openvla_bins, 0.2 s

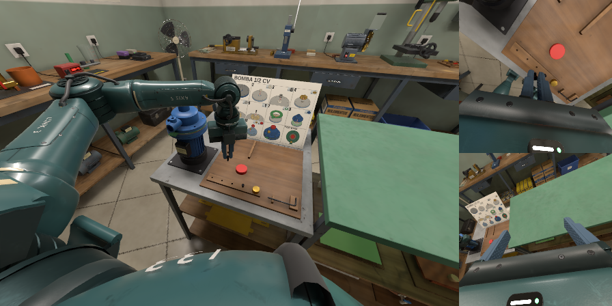R 535 66 -54, 26 -19 95, 92 36 -18, 110. L -6 4 516, 1 74 67, 99 -11 11, 9. Base. Head 20 42. Camera 495, 0 -74 -68

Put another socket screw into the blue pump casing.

128 128 128 128 128 128 255 116 91 119 129 130 129 0 128 128 128 128 128
